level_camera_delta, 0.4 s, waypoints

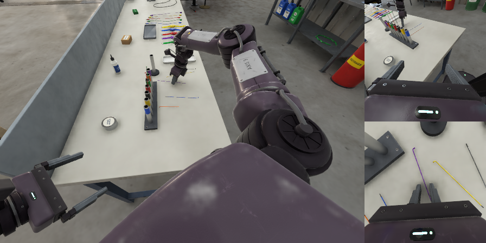R -46 534 696, -28 95 13, 42 0 91, 21. L -245 381 109, 50 56 66, 68 23 -70, 110. Camera 549, 0 81 59, 100 0 0

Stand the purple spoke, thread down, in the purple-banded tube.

R486500472500501500501 L500500500500500500500
